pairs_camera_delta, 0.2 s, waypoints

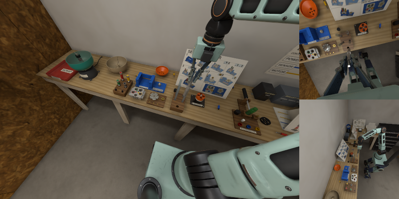R 224 -111 515, -1 56 83, 95 25 -16, 13. Base. Camera 678, 0 -57 -82

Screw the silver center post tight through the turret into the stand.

position x=+38 y=-33 z=-19 rotation rx=-0.5 ry=+1.1 rz=+1.6 grip=-13 | base forward=+0 left=+0 turn_left=+0.0
